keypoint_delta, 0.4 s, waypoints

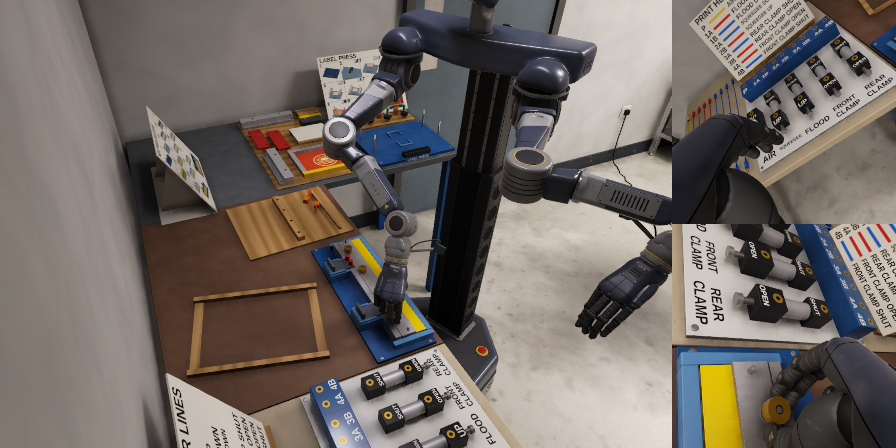R 145 957 882, 0 100 0, -25 0 -97, 20, tips 15 30 125, 24 66 126, 6 64 126, -10 40 66, -21 39 60. L 530 740 677, 0 100 0, 91 0 42, 96, tips 15 12 123, 21 -106 124, 4 -106 125, -13 -107 122, -28 -104 102. Base. Camera 1014, -1 60 80, 100 1 0

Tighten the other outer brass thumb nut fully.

R500500499497501482504501521t503529488i498483495m499488493r500500496l501500497 L500500500
